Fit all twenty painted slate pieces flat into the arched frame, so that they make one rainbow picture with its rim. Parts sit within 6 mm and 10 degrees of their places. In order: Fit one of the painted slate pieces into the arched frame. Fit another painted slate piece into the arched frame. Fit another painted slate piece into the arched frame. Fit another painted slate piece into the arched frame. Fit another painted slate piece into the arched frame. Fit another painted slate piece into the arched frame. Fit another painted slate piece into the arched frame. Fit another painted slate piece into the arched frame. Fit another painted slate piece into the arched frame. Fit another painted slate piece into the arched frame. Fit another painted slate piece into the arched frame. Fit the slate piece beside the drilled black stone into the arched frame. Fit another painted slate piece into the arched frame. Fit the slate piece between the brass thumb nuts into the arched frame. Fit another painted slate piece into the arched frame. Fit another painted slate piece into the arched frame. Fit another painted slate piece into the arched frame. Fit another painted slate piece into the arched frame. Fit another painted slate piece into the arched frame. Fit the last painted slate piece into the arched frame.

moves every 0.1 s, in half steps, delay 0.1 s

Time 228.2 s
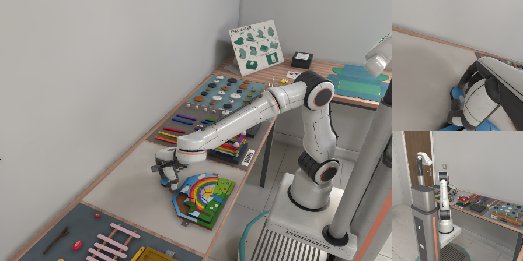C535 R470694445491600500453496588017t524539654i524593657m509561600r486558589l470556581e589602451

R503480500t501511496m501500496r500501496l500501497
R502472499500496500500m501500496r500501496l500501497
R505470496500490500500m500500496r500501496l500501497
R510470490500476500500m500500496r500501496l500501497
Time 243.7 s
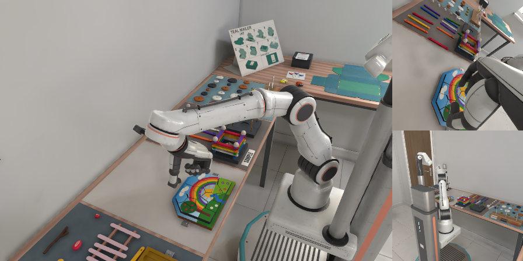C535 R488670422490599489560515579028t523532655i523601656m509562605r486557593l470556584e573611441

R536496385491512505500
R547496389492512503500
R557498394492512503500
R560498404492510503500
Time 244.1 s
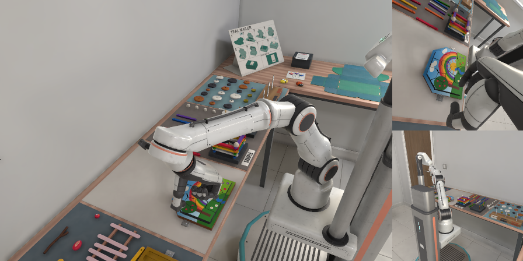C535 R494670397485598486567521571028t523532655i523601656m509562605r486557593l470556584e572614433

R558496419494508502500
R552496431494506502500
R538498455496504501500
R526500472
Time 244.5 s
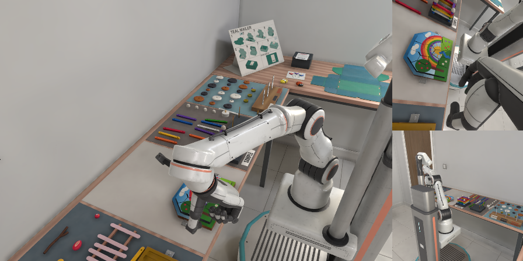C535 R506670379481597484571525566028t523532655i523601656m509562605r486557593l470556584e577613428

R511500489497502500500
hold
R503498500
hold
